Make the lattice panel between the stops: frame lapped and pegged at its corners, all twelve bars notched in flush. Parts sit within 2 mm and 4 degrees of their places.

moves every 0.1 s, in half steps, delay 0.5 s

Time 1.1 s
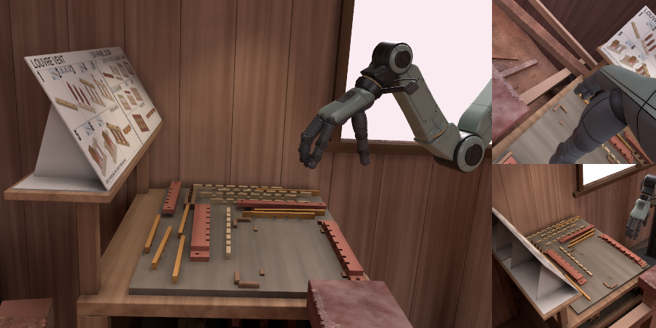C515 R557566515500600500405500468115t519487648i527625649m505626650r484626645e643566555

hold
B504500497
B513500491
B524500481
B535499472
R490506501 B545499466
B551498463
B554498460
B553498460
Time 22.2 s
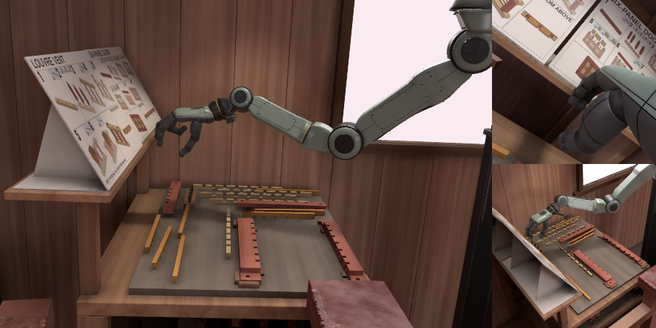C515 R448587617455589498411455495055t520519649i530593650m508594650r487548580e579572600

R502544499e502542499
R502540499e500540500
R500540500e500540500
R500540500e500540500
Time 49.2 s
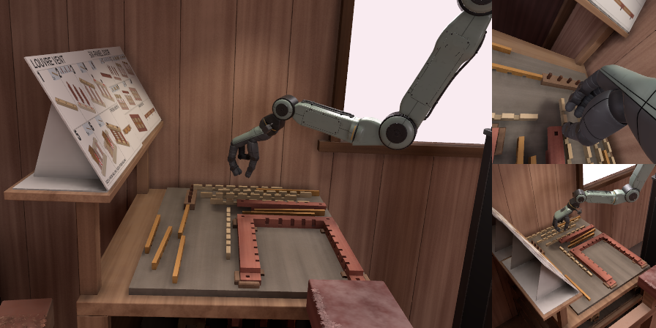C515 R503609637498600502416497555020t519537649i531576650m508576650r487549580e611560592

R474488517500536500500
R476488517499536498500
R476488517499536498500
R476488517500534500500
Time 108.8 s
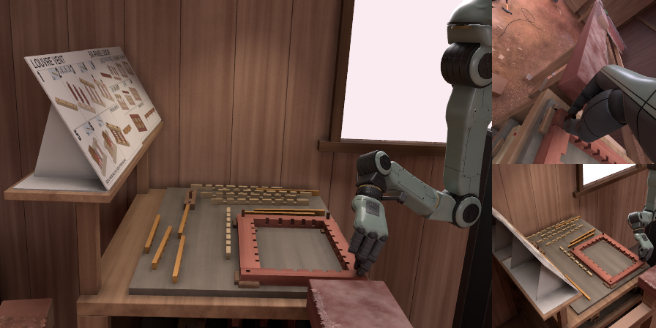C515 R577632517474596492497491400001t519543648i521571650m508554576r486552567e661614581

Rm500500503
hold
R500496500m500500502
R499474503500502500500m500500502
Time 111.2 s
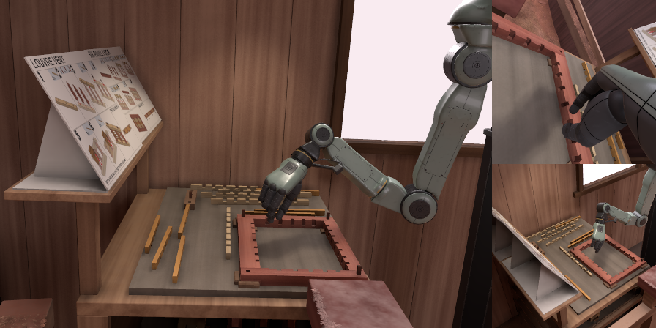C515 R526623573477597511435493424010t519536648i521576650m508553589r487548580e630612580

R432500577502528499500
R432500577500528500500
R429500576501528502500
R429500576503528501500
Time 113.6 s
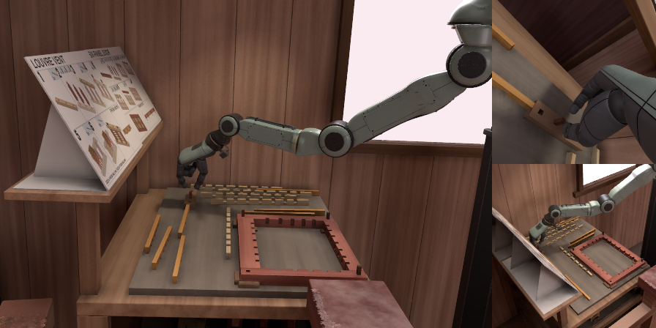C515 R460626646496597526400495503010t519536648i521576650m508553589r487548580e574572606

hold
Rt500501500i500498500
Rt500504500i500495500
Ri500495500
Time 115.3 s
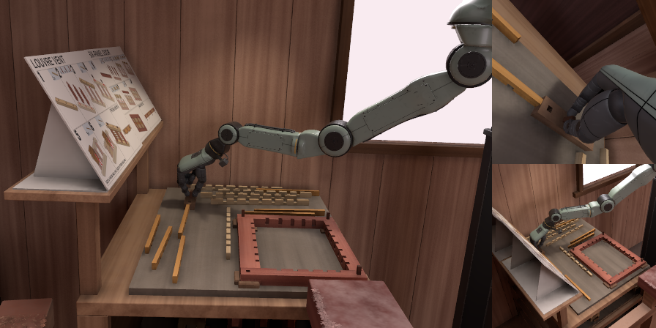C515 R460633646496597526400495503000t519542648i522566650m508552588r487548578e573572606

R501472497t501509497m500500496r500501497
R507474478
R516480454m500501497r500501497
R525488426
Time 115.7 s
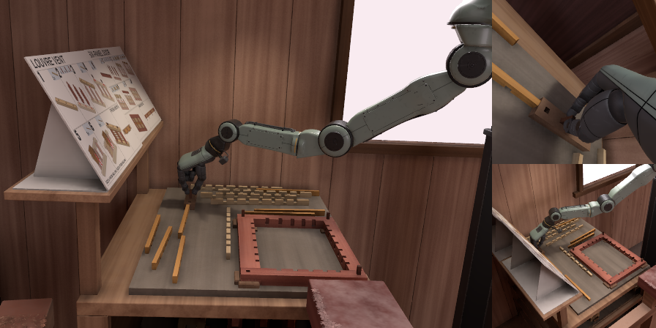C515 R460630646496597526400495503000t519543648i522566651m508552582r487548573e574572606

R533496406
R536500398m500501499r500501499
R536500398
R535502401
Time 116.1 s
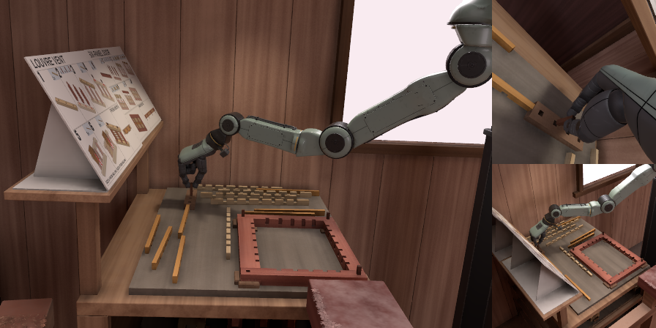C515 R461624644496597526400495503000t519543648i522566651m508552578r487550570e575574604

R535502399
R536500398
R535500399
R535502399
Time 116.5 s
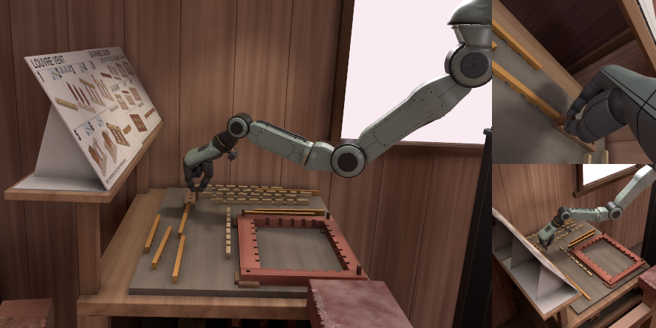C515 R469623623495596526400494503000t519543648i523566651m508554576r486551568e585588591

R535502399
R535502399
R535500399
R537500400
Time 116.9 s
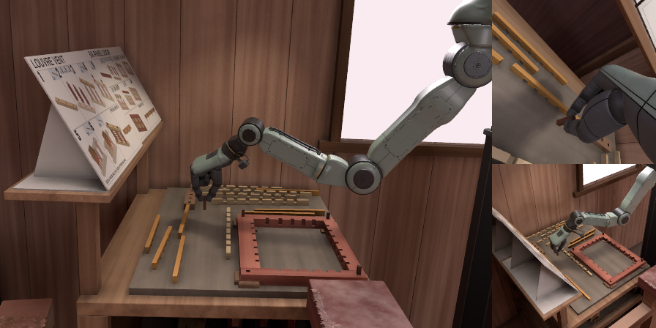C515 R477623601495596526400494503000t519543648i523566651m508554576r486551567e592596581

R535500401
R535502401
R535500399
R535500401
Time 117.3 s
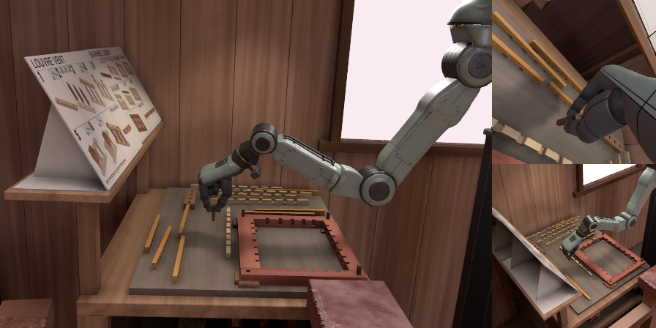C515 R485623578495596526400494503000t519543648i523566651m508554576r486551567e599600572

R535500401
R535500401
R535500401t503509497
R534500403
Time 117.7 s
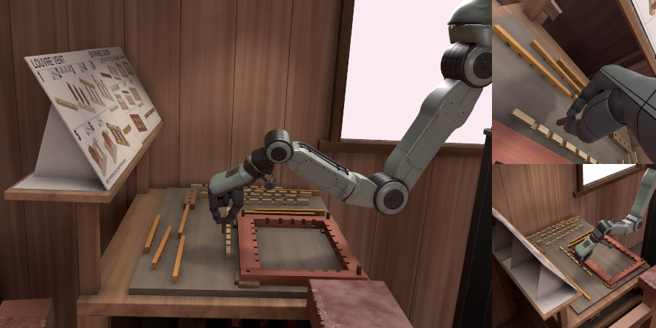C515 R493623559495596526400494503000t519543648i523566651m508554576r486551567e603601566

R533500408
R525500428
R518500449
R510500473
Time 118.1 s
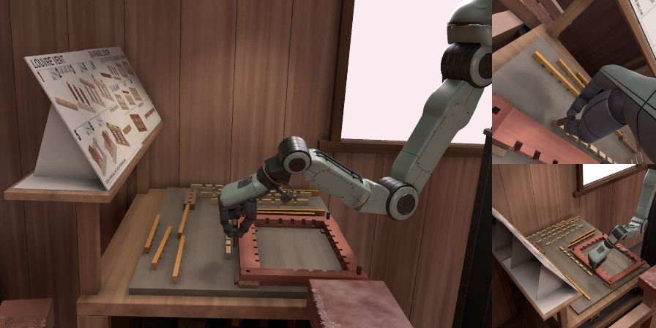C515 R501623537495596526400494503000t519543648i523566651m508554576r486551567e606602557

hold
hold
hold
R499508503499498504500
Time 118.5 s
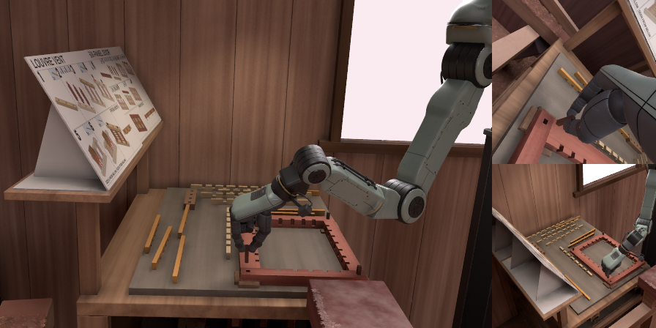C515 R509623516496596526400495503000t520543648i523566651m508554576r486551567e608600548

R499514503498494507500
R501514502
R500512500
R500514500501500502500
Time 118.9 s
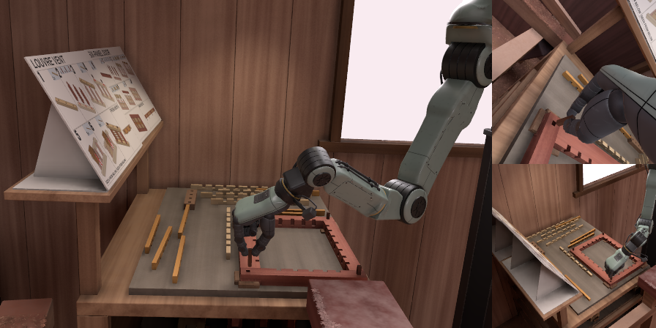C515 R510623514496597526400495503000t520543648i523566651m508554576r486551567e608600548

R499512498
R500506500
hold
hold
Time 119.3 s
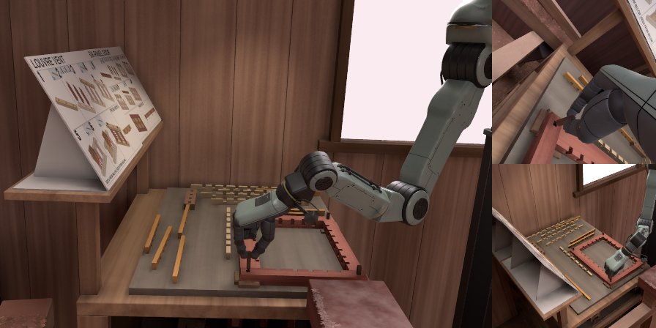C515 R509625514492597525400492501000t520543648i523566651m508554576r486551567e610602549

hold
R500506500
R500512500
R500512500t501508498i501490496
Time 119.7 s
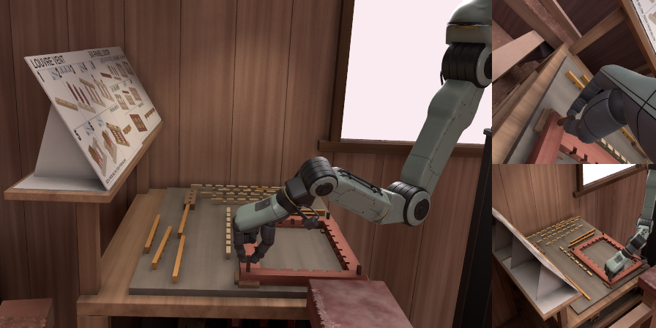C515 R509627514491596525400491501000t520543648i523566651m508554576r486551567e611602550

R500512500
R500512500
R500510500
R500508500
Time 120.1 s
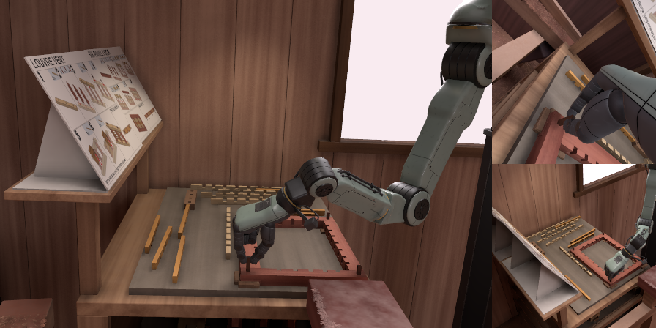C515 R509629514491596525400491501000t520543648i523566651m508554576r486551567e612602550

R500506500t501507498i501493498
Rt500502499i500498499
Rt500499500i500501500
hold
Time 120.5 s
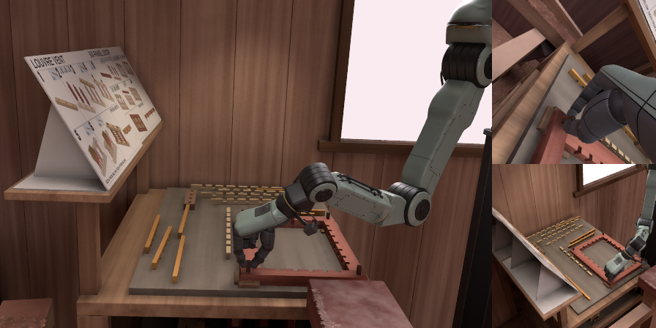C515 R509631514491596525400491501000t520542648i522565650m508554576r486551567e612603550

Rt500499500
Rt500499500i500501500
Rt500497500i499503500
Rt501495500i499508499m500499503r500499503
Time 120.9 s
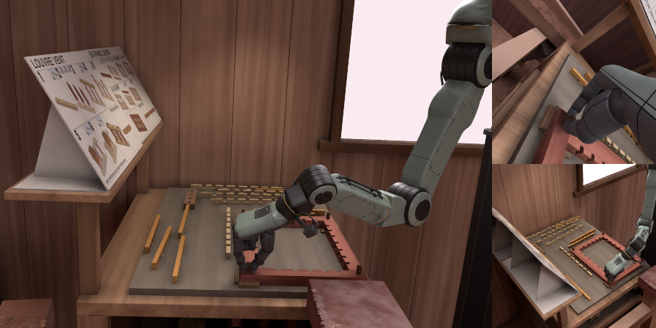C515 R509632514491596525400491501000t520542648i522566650m508554576r486551567e612603551

Rt500496500i499507500m500498505r500498507
Rt500499500m500499509r500497508
Rm500501506r500498508
Rm500500504
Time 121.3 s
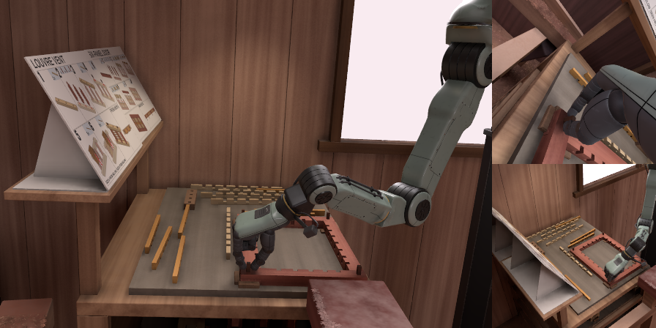C515 R509632514491596525400491501002t519540648i522567650m508554576r486551567e612603551

Rt500501500m500500503r500500503
Rm500500503
Rr500500501
R500498500m499500502
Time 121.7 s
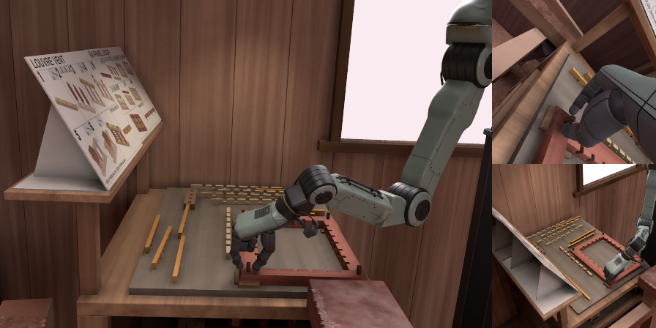C515 R509632514491596525400491501008t520536648i521575650m508552583r487548575e612603551

R500482500m500500502
R500466500
R500466500m500500501
R500472500
R500484500
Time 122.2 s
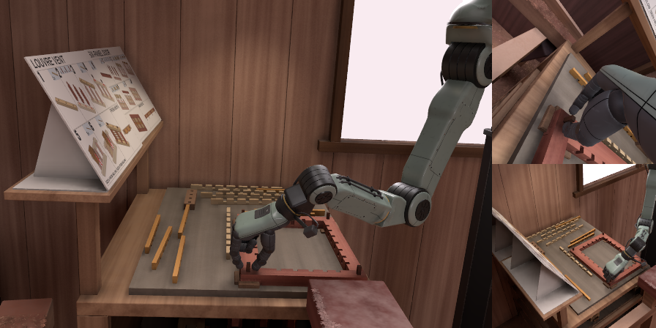C515 R509632514491596525400491501008t520537648i521575650m508553587r487548579e612603551

hold
hold
hold
Rt500495502i500507502m500500505
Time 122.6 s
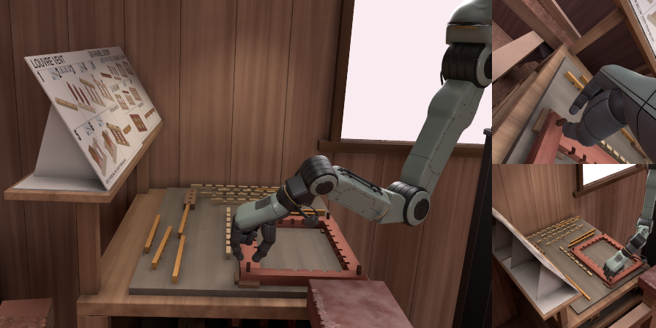C515 R509626514491596525400491501008t520537648i521575650m508553589r487548579e611602550

Rt499480504i499524503m499506527
Rt500467502i505537501m498533551
Rt500458497i506538497m497556550
Rt501468496i507526496m501563531
Ri506514497m503536509
Rm503521501
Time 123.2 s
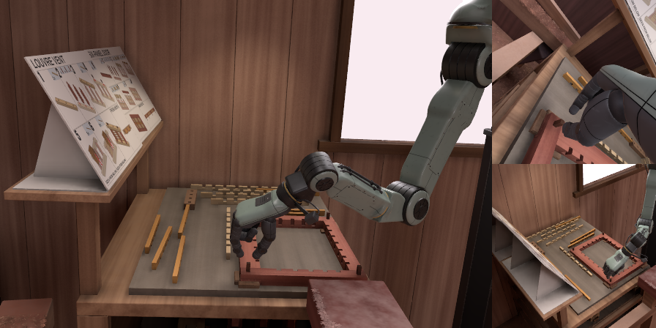C515 R509625514491596525400491501009t520536649i521577651m508553591r487548579e611602549

hold
hold
R500492500
R500484500e500486500
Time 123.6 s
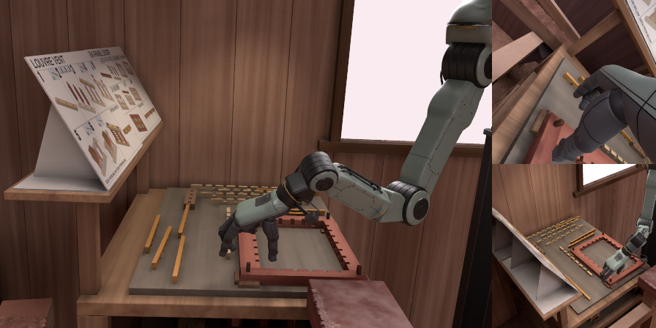C515 R509625514491596525400491501100t519493649i526620650m505605649r487548579e611602549

R500484500e500482500
hold
hold
hold
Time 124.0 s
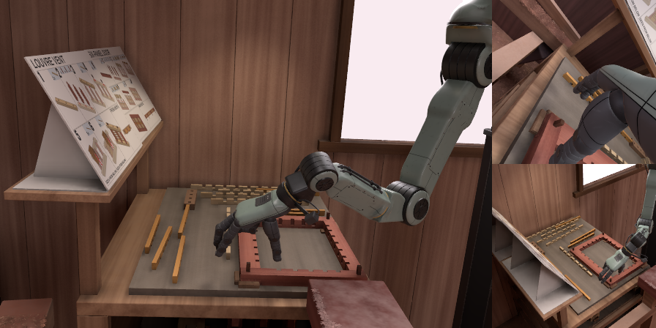C515 R509625514491596525400491501115t520487647i530625649m508625650r487548579e611602549

hold
R491496518496498501500t500504501i500497501m500499500
R479494537491496503500t500509501i500493501m500496500
R469496555485496505500t499512501i500490501m500493500
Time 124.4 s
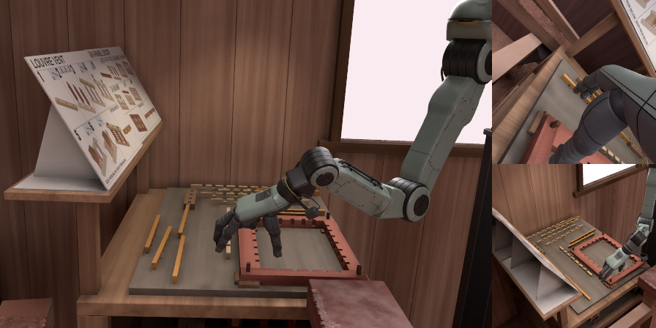C515 R509622514491596525400491501115t520487647i530625649m508626650r487548579e611599549

R458498568481496507500t499512501i501490500m500490500
R454504575479494507500t500511500i501490500m500489500
R456514575479494507500t500511500i500490500m500489500
R463532564481496507500t500511500i500490500m500489500
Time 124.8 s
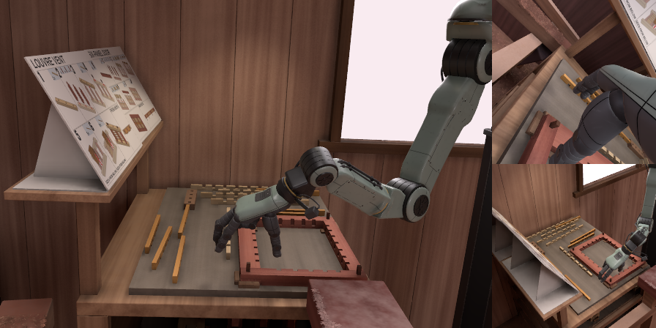C515 R508622516490597523400490500115t520489648i530624650m508625650r487548579e610600552

R472548548487496505500t500511500i500490500m500489500
R484548527492498503500t500511500i500490500m500489500
R494538508t500509500i500489500m500489500
R501522502t500508500i500489500m500489500
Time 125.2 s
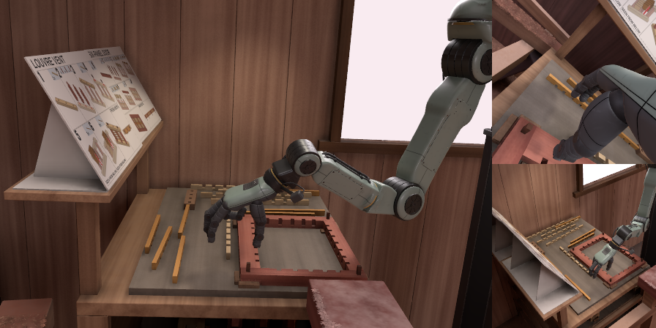C515 R499622529486598511401486498091t519503649i531611650m508615650r487548579e610602559

R500506500501500502500t500508500i500489500m500489500
R500500500t500509500i500489500m500489500
Rt500509500i500489500m500490500
Rt500510500i500493500m500490500
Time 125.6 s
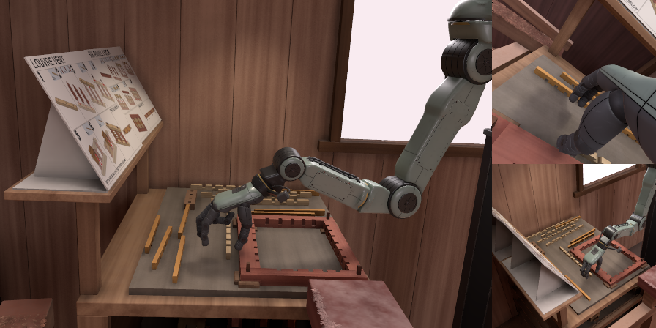C515 R492631539483599499401483497061t519518649i531597650m508599650r487548579e612604567

Rt500504500i500495500m500494500
Rt500504500m500496500
Rt500503499i500497499m500498499
Rt500501500i500499500m500499500
